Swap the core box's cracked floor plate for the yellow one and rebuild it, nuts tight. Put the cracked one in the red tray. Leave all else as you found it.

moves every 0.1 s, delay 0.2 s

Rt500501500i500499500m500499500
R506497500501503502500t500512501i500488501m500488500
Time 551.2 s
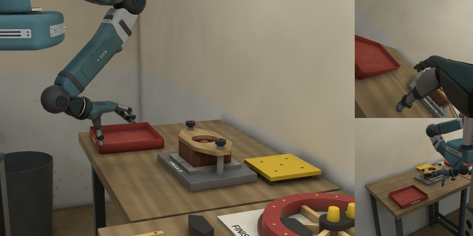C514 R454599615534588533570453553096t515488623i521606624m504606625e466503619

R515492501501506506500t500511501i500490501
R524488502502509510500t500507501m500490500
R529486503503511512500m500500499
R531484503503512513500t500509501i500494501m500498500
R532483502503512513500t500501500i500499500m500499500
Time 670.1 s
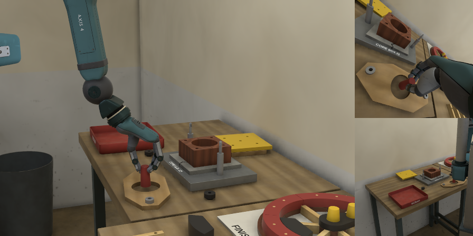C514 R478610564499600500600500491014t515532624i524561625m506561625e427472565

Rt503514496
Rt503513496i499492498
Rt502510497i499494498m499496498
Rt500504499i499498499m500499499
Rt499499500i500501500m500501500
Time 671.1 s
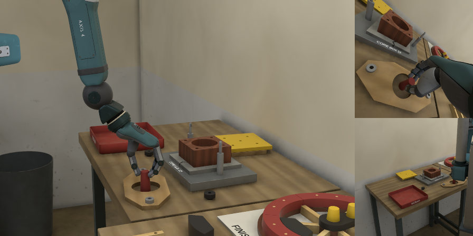C514 R478612564500600500600500491020t515529624i524564626m507564625e428474565

Rm500501500
hold
R500498500
R500489500
R500478500
R502463502499498500500
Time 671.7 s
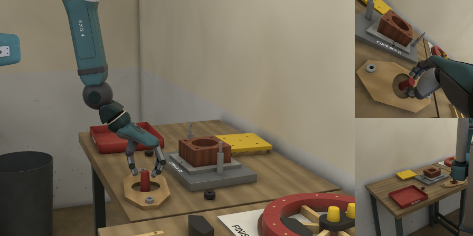C514 R478612564500600500600500491034t515522624i524571626m507571625e428474565

R505455506498496499500t500498500i500502499m500502500
R512458512495491499500i500502499
R518469518493486499500i500502500
R522482521492484498500
R522493523491484498500
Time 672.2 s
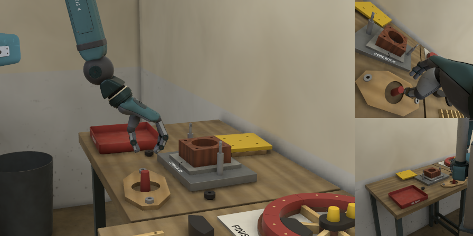C514 R481594566501600496600499497036t515521624i524572625m507573625e422459567

R522498523491484498500
R522500523491484497500
R522501523491484497500
R522501524491484497500
R522500524491485496500
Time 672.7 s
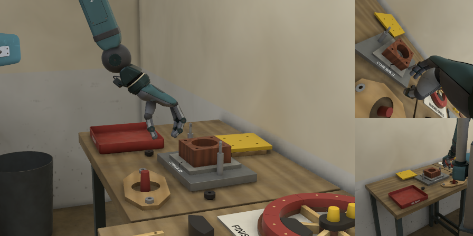C514 R492590576508598482596497526038t515520624i524573625m507573625e422459574

R522500524491485496500
R522504523491485496500
R522509523491485496500
R516520517493489497500
R509527511496493498500
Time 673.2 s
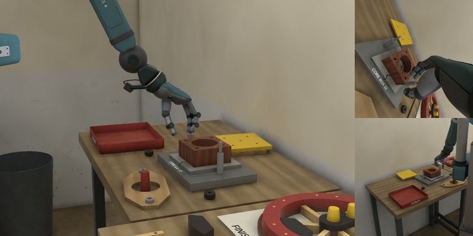C514 R505590588520593470585498552038t515520624i524573625m507573625e425465581

R503520505
R501508502
hold
hold
R500512500
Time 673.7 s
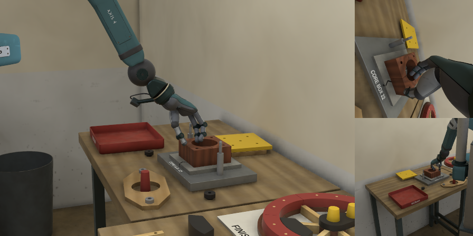C514 R510599593527590466579500561038t515520624i524573625m507573625e428475584

R500523499t500506500i500494500m500495500
R500519499t500512500i500488500m500489500
R500507500i500488500m500489500
Rt500511500m500489500
Rt501500500i499499500m499499500
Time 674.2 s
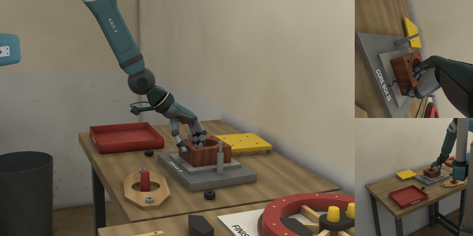C514 R510605593527590466579500561028t515525624i524568626m507569625e429481584

Rt502514495i498493497m499494496
Rt504528489i497486495m499487493
Rt505537483i497482493m499482491
hold
Ri498481493m498481492
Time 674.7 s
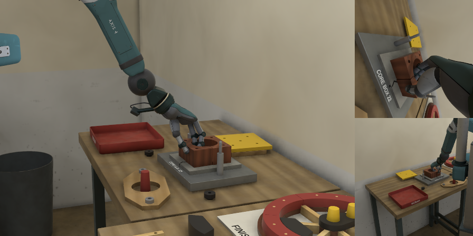C514 R510605593527590466579500561019t515530624i523563625m507565625e429481584

hold
Ri498480492m498481491
hold
hold
hold
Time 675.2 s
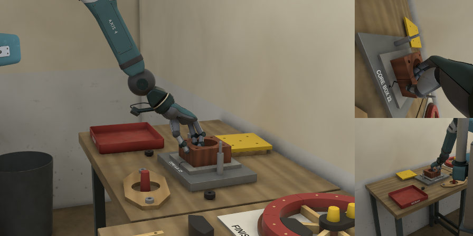C514 R510605593527590466579500561018t515531624i524563626m506565625e430481584

R500493499
R500486498
R499482498
R499480498
R496469496
R493456493500501500500
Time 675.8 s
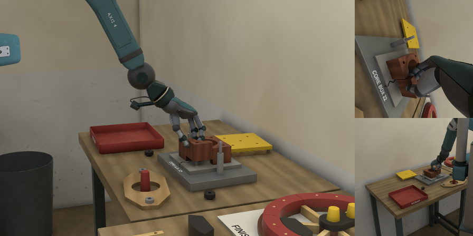C514 R510600593527590466579500561018t515531624i525563625m506565625e429477584

R482455485500502500500
R472464476500504500500
R464478469500505500500
R460491466500506500500t503535484
R458498465500506501500
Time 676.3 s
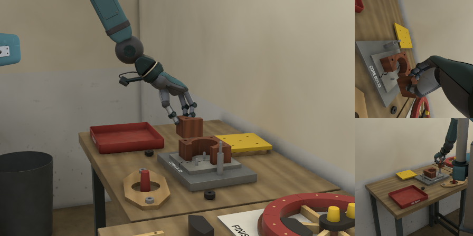C514 R501581586526590465581499558018t515531624i525563625m506565625e422459581

R458500464500506501500
R459501464500507500500
R459504464500507500500
R462514467500507501500
R467526470500507501500
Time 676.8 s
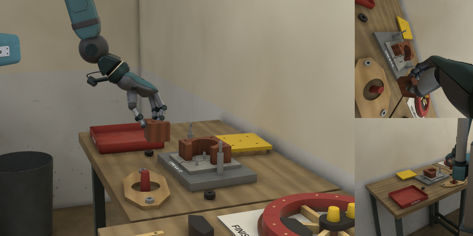C514 R479580569522590462587499549018t515531624i525563625m506565625e416449573

R477540478500505500500
R487549487499503500500
R494553494
R498551498
R499536499500500500500
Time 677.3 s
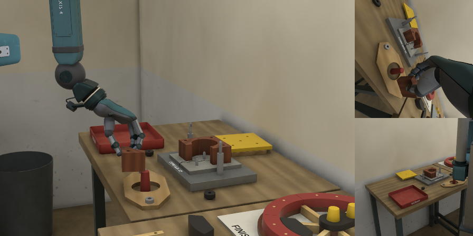C514 R467598558518590460591500541018t515531624i525563625m506565625e422459565

R500519500
R500506500
hold
hold
Rt501519494i498490497m500490496
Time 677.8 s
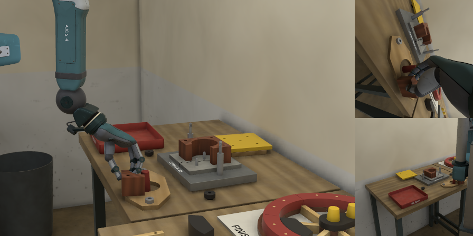C514 R466612557518590460591500541018t515531624i525563625m506565625e428474564

Rt500501500i500499500m500499500
Rt500498500i500502500m500502500
Rt500496500i500504500m499505500
Rt500492500i500510500m500510500
Rt501491500m500509500
Rt501495500i499505500m501503500
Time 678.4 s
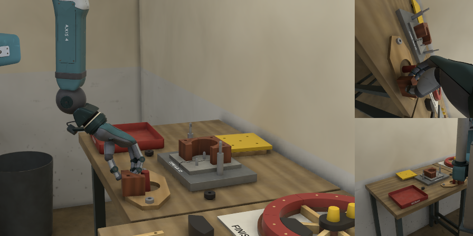C514 R466612557518590460591500541023t514527624i525565626m506567626e428474564

hold
R500495500t500501500
R500484500m500499500
R501470502501500500500
R504457505502501500500
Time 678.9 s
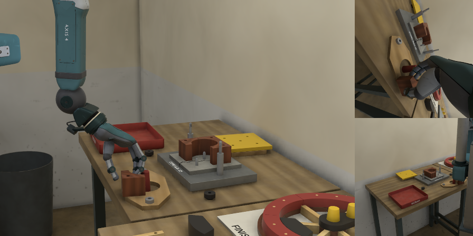C514 R466611557518590460591500541037t515521624i524573626m506573626e428474564

R512455512505502501500t500499500i500501500m500501500
R522463522508504501500
R531476530511506502500
R537488535513507503500
R538496538514508503500
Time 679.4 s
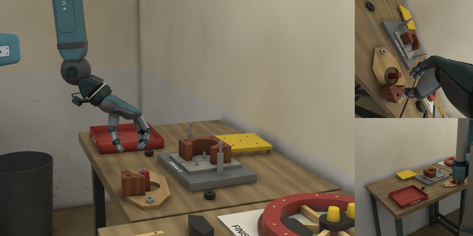C514 R471592563516593466593498538037t515521624i524573626m506573626e421456568

R538499539514509503500
R538500540513509503500
R539499540513509504500
R537502539513510504500
R537505539512510504500
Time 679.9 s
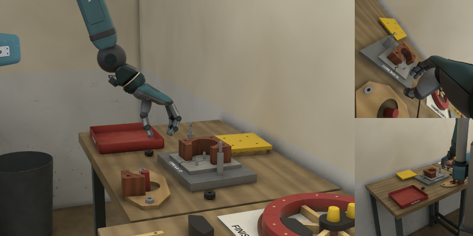C514 R490589582507599487597496523038t515520624i524573626m506574626e422458577

R530513532510509503500
R519524520506506502500
R508525509503503500500
R502514503
hold
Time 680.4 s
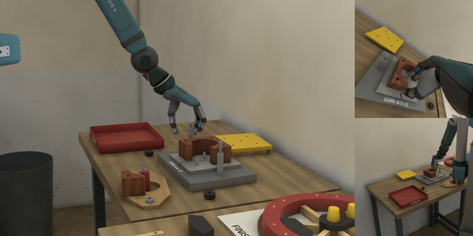C514 R506595599499600505600501507038t515520624i524574626m506574626e427471584

hold
R500500500
R500507500
R500519500
R499522500
